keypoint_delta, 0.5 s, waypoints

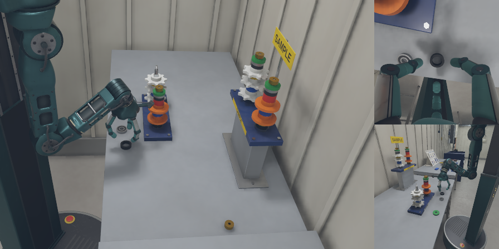R -147 930 1101, -1 100 0, -21 0 -98, 66, tips 0 -41 152, 36 21 153, -36 21 153. Base. Camera 995, 5 62 78, 100 -9 0

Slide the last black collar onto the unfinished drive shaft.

R499545499498501481505501519t500508500i491495500m509495500 B500500500
